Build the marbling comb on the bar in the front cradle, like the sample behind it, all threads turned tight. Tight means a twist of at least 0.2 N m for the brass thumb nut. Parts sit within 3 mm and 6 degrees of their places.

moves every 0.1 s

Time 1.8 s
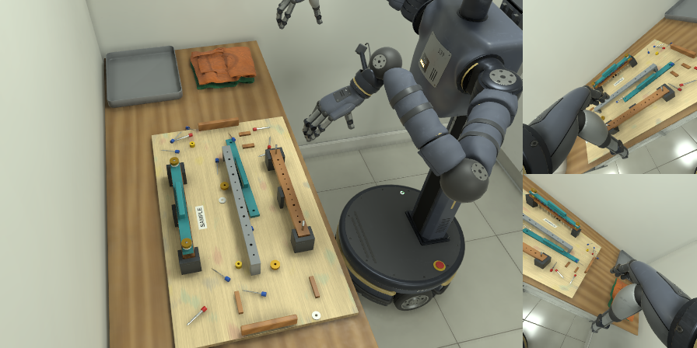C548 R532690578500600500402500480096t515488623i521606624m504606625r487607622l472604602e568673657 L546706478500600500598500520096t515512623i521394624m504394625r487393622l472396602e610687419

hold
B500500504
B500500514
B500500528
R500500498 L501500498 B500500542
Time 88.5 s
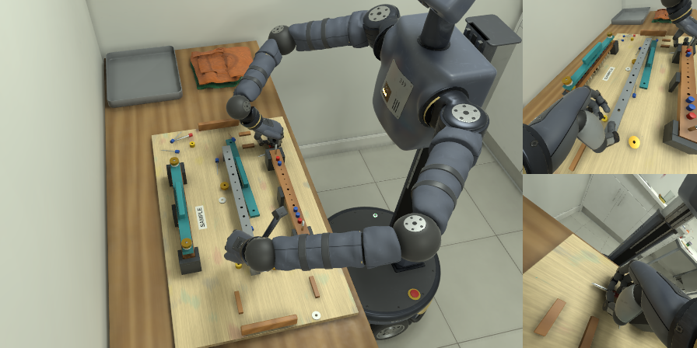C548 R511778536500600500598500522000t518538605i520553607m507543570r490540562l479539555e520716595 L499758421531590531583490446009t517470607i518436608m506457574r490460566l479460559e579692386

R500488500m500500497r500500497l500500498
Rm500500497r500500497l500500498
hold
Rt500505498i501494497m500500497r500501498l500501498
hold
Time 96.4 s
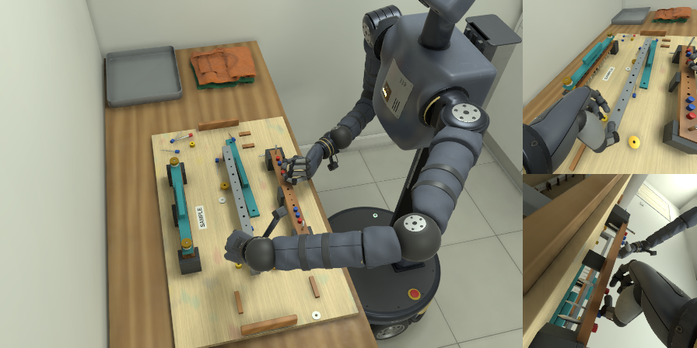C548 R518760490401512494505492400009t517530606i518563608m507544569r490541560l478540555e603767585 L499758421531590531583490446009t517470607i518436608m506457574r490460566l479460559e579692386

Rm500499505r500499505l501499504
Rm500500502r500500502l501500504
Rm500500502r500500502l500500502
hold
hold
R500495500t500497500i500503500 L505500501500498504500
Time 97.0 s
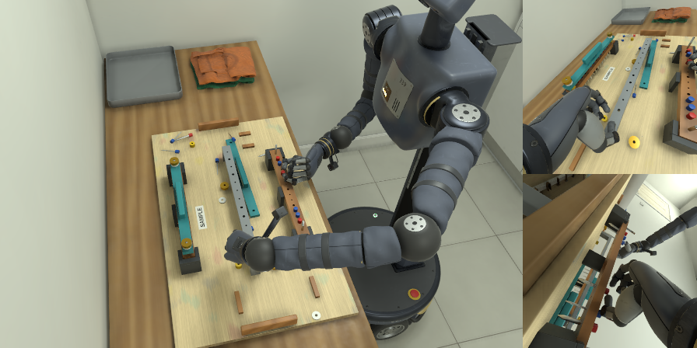C548 R518760490401512494505492400009t518530606i518564608m506544574r490541566l479539560e603767585 L499758421531590531583490446009t517470607i518436608m506457574r490460566l479460559e579692386

R500487500 L512500501501496509500
R500471501498501499500 L521500502502493515500
R500459502495504497500 L527500503503491520500
R498464504488508494500e503504479 L530499504503490523500
R496476505482512491500e514503475 L529499505503490522500
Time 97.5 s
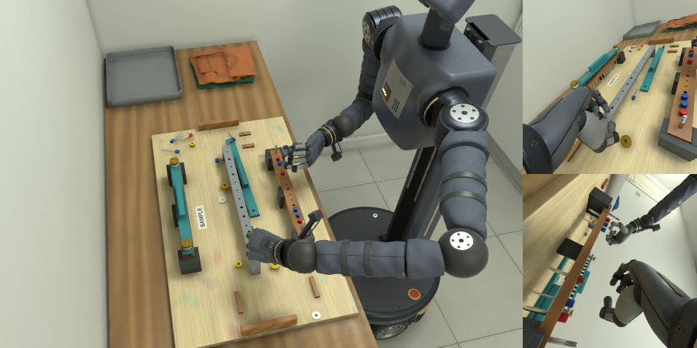C548 R517746491401516498499483402013t518527606i518567608m506544574r490541566l478539560e599768581 L509759422499594535589517457009t517470607i518436608m506457574r490460566l479460559e603694377

R496488506480513490500e513501479 L526499506503491520500
R497494506482513491500e508500485 L523500505503492518500
R498497506484511492500e505501489 L518501504502493515500
R500498504488508494500e502501492 L512501502501495510500
R500499503491506496500e501501495 L507501501501497505500
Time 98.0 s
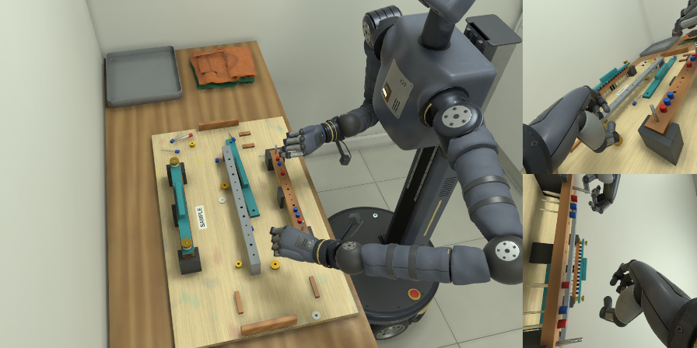C548 R516743494406533511474456414013t518527606i518567608m506544574r490541566l478539560e603768574 L519758425467587536584545470009t517470607i518436608m506457574r490460566l479460559e623696376

R499500503492505496500e499500496 L504501501501498504500
R499501503493505496500e498500497 L504501503500499504500
R500500503493505496500e498500497 L505501501500499504500
R501500504489508495500e496501496 L504500500500498503500
R501502506483512492500e491501495
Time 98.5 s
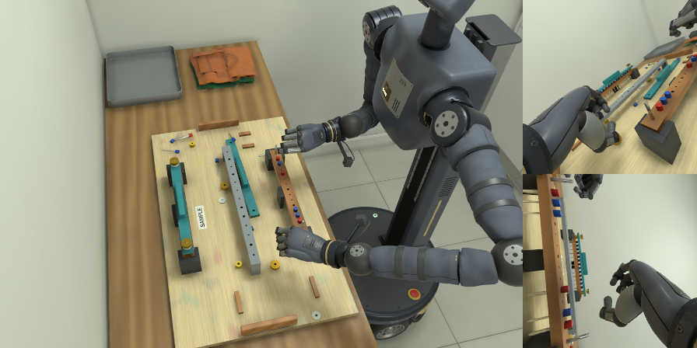C548 R516743496411543515462446425013t518527606i518567608m506544574r490541566l478539560e602769572 L521758425460585535582550473009t517470607i518436608m506457574r490460566l479460559e628700377

R500504509479514489500e486502495 L500499500
R500505510477515488500e490501493
R501505511477515489500e493501492
R502505512478515489500e500500490
R501505514478515488500e499500491
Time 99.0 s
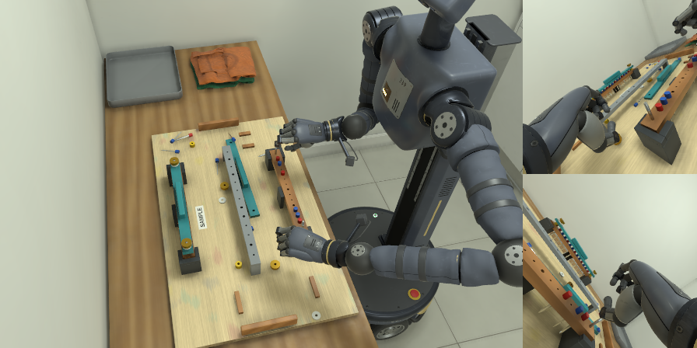C548 R517747502426566514434434465013t518527606i518567608m506544574r490541566l478539560e598769568 L521758425459584535582550474009t517470607i518436608m506457574r490460566l479460559e629700377

R500505515477515488500e494500494
R499505516477516489500e485501499
R499507518478516489500e486501500
R498507519478515488500e488500502
R498508521478515488500e499500501
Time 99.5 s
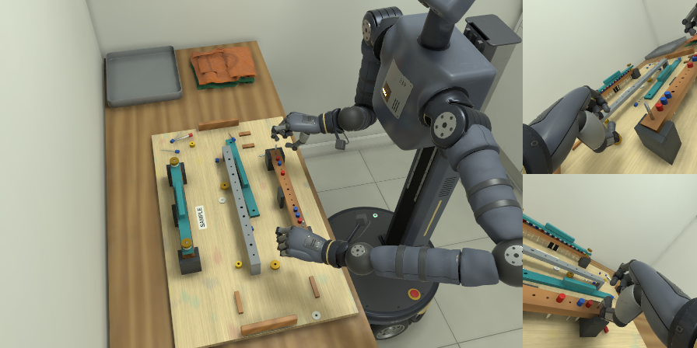C548 R518751510445584500417446513013t518527606i518567608m506544574r490541566l478539560e593769568 L521758425459584535582550474009t517470607i518436608m506457574r490460566l479460559e629700377

R497510523478515488500e510500498
R497513524478515488500e515500498
R495515524478515489500e506500507
R493518525478515489500e502500512 L500500500
R493523527479514489500e500499524
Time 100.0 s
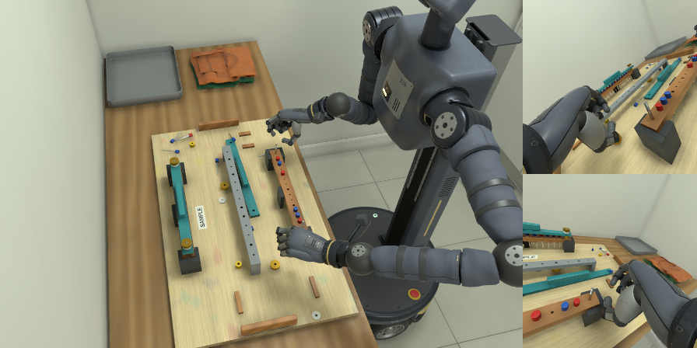C548 R516758522461589476418479553013t518527606i518567608m506544574r490541566l478539560e596769571 L521758425459584535582550474009t517470607i518436608m506457574r490460566l479460559e629700377

R497530529481513490500e500496541
R500531525486510493500e503493543
R502529514493505496500e509494529
R502522504e510496513
R500514500e506498505
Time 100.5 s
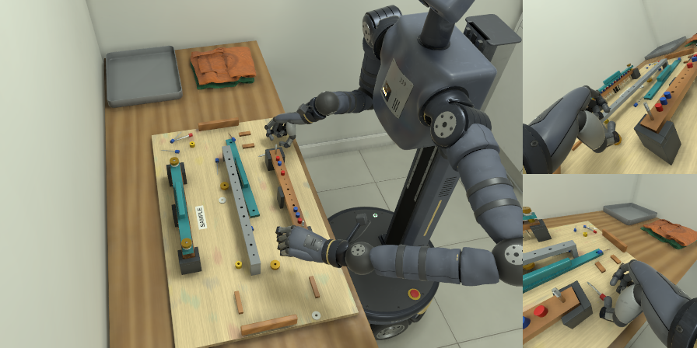C548 R515772531467587462425501566013t518527606i518567608m506544574r490541566l478539560e599767587 L521758425459584535582550474009t517470607i518436608m506457574r490460566l479460559e629700377

R499507499e502500502
R500503500
hold
hold
hold
hold
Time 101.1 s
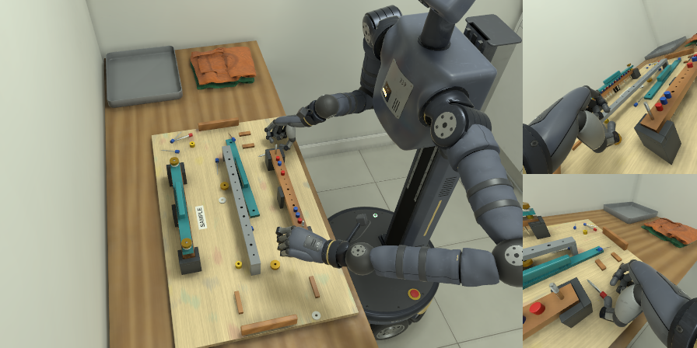C548 R515775531467587463425500566013t518527606i518567608m506544574r490541566l478539560e600767587 L521758425459584535582550474009t517470607i518436608m506457574r490460566l479460559e629700377

R497505497500501500500
R495509495500502500500
R495510495500502501500
R496509496
R498509498
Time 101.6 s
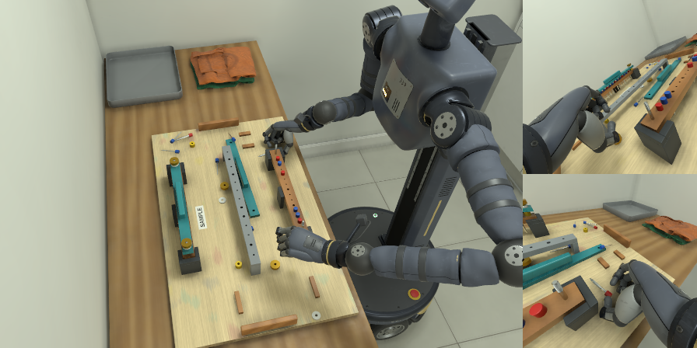C548 R513779529466587464427500568013t518527606i518567608m506544574r490541566l478539560e600767585 L521758425459584535582550474009t517470607i518436608m506457574r490460566l479460559e629700377

R500506499
R500504500
hold
Ri499500500
hold
Rt500504501i500496500
Ri500495500
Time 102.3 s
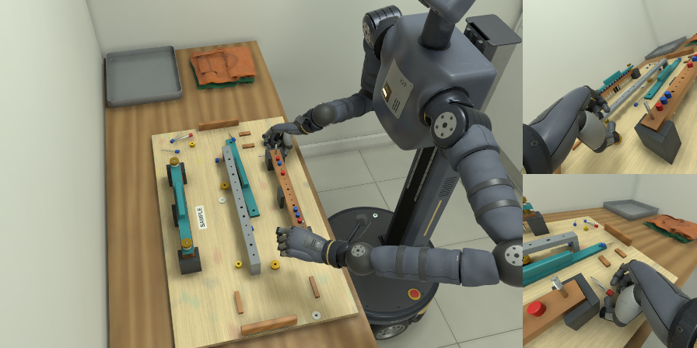C548 R513780529465586463427499568012t518528606i517566608m506544574r490541566l478539560e600767585 L521758425459584535582550474009t517470607i518436608m506457574r490460566l479460559e629700377

Rt500504500
Rt500504500i501495500
Ri501495500
Ri501495500
Rt499503500i500495500
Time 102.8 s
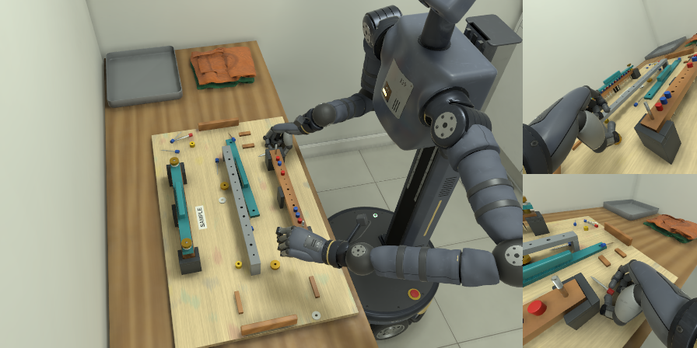C548 R513780529466586463427500568005t518531607i519559608m506544574r490541566l478539560e600767585 L521758425459584535582550474009t517470607i518436608m506457574r490460566l479460559e629700377

Rt499504500i500495500
Ri500500499
Rt500503498i501496498m500500499r500500499
Rt500506496i501493495m500500497r500500497l501500498
Rt500510495i502489494
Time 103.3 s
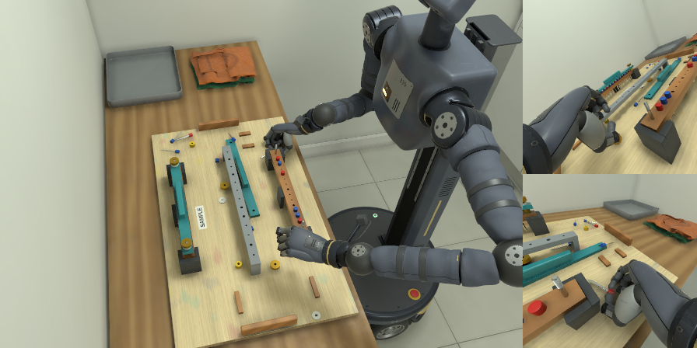C548 R513780528466586463427500568002t518533606i519557608m506544574r490541566l479539560e600767585 L521758425459584535582550474009t517470607i518436608m506457574r490460566l479460559e629700377

R500500501m500500497r500500497l501501497
R501496501t501510496i502490495m500500497r500500497l501500497
R501492500t501508497i501491496m500500497
R500488500t501504498i501494497m500500497r500500497l500500498
R499486500t501503499i501495498m500500497r500500497l500500498
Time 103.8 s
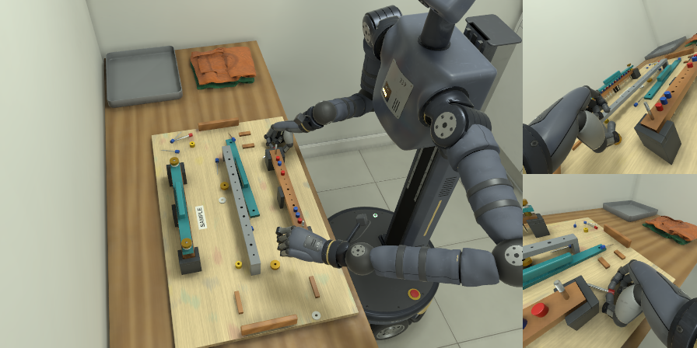C548 R513778529466587464427500568000t517535606i519556608m506544569r490540561l480539555e600767584 L521758425459584535582550474009t517470607i518436608m506457574r490460566l479460559e629700377

R499491500i501495497m500500497l500500498e494501498
R500497500m500500497r500501497l500501498e496500501
Rm500500497l500501498
hold
hold
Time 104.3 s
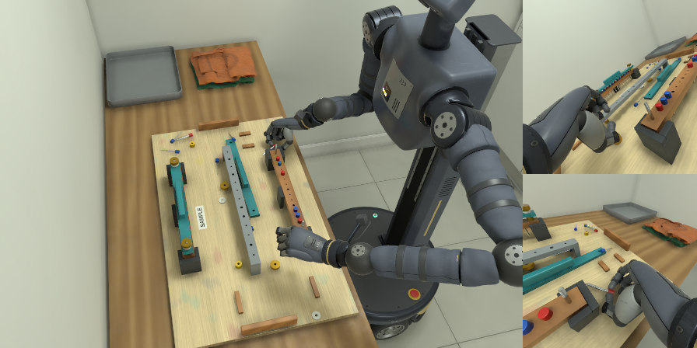C548 R513775529466586464427500568000t517534606i519556608m506544564r491541557l479540552e598768584 L521758425459584535582550474009t517470607i518436608m506457574r490460566l479460559e629700377

R500495500m500501499r499501499l500501499e495500501
R500487500e486500503
R498472498e473501497
R496459494502498500500e465502485
R495457483509491503500t501504498r500501500l500501500e458501478
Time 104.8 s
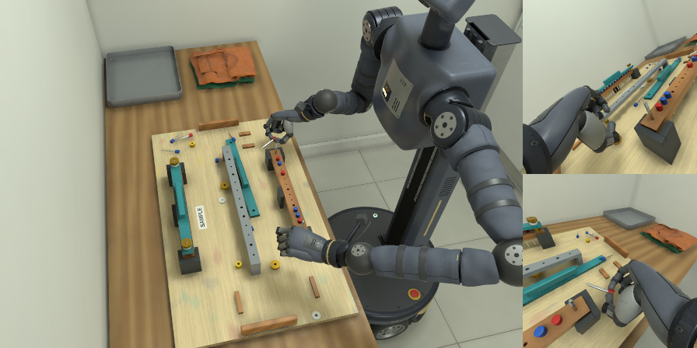C548 R513764528466587464426499567001t517534606i519556608m506545563r490542556l478541551e588768582 L521758425459584535582550474009t517470607i518436608m506457574r490460566l479460559e629700377

R496463474516484505500e455498478
R499471474519481506500t501503499e465497482
R504478477520480507500e474496488
R507483480520480507500e477495496
R507486482520480507500e475494501
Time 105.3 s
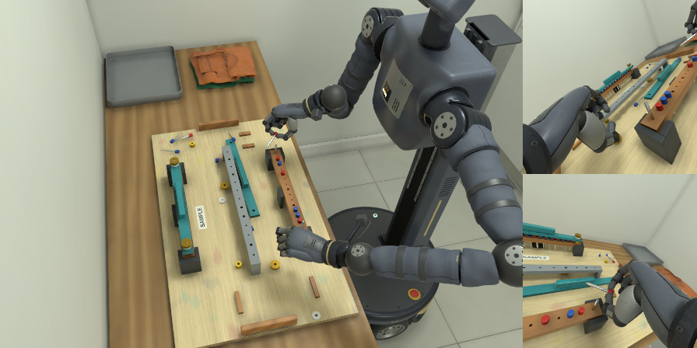C548 R513749516464592483411471534001t518534606i519556608m506545563r490543556l478542551e570766573 L521758425459584535582550474009t517470607i518436608m506457574r490460566l479460559e629700377

R507489482519479507500
R507492482519479507500
R506493481519480507500
R505493480520480507500
R504493479520480506500
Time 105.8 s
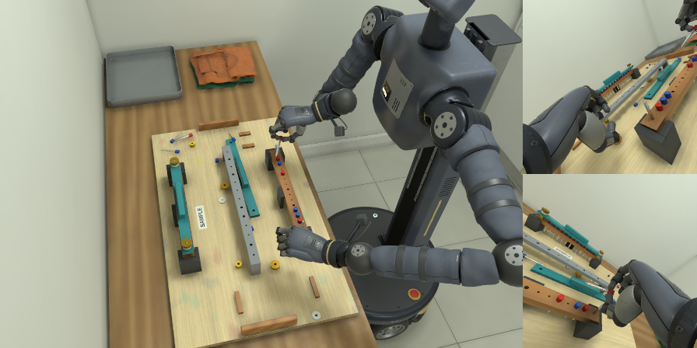C548 R516745507456590500411456491001t518534606i519556608m506545563r490543556l478542551e558762573 L521758425459584535582550474009t517470607i518436608m506457574r490460566l479460559e629700377

R504494478519480506500e475488495
R504494478519479507500
R504494479520479507500t501504498
R504494478520480507500
R504495478519480507500
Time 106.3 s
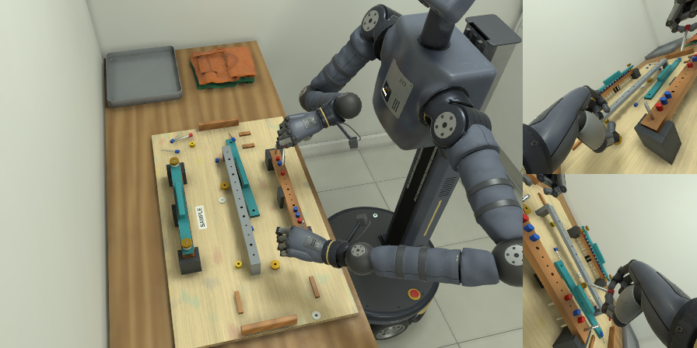C548 R518741495440579514432459439001t518534606i519556608m506545563r490543556l478542551e546755569 L521758425459584535582550474009t517470607i518436608m506457574r490460566l479460559e629700377

R504497479519480506500
R504498479519480506500
R504500479520480507500
R504503479520479507500e476479496
R504508480519479506500t501505498i501493496e476477498
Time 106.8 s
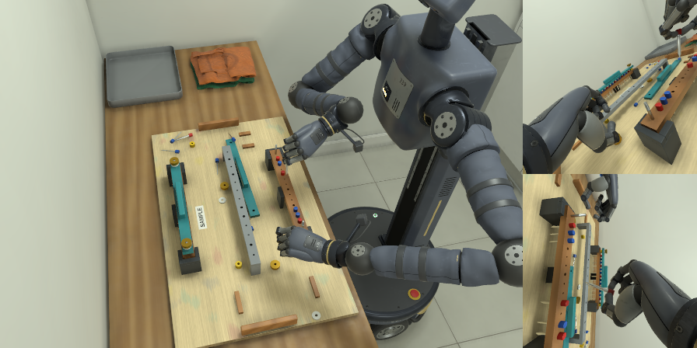C548 R520740483425564515466482408001t518534606i519556608m506545563r490543556l478542551e535747565 L521758425459584535582550474009t517470607i518436608m506457574r490460566l479460559e629700377

R503513482518481506500t502507497i502492495
R503519486514485505500i502491495
R502522491509490503500t502509496i502491494
R501518496t501508497
R500511499t501504498i500495496r500501499
